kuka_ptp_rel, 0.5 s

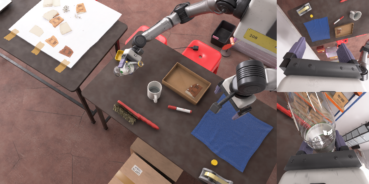R joints -21 35 25 95 106 -28 66, 431 -553 154, 97 15 -21, 25 -68 69, 60. L joints 122 6 -102 69 -57 94 31, 541 -29 580, 1 -1 -100, -51 -86 1, 94. Torso joints 406. Camera 991 -92 1359, -36 -24 -90, -56 83 0

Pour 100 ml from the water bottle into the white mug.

R: PTP_REL {A1 -5.61, A2 1.92, A3 11.11, A4 -6.56, A5 5.23, A6 -4.25, A7 -0.97}
R: GRIP(57.2)
L: PTP_REL {A1 0.03, A2 -0.02, A3 0.01, A4 -0.10, A5 0.01, A6 0.07, A7 -0.06}
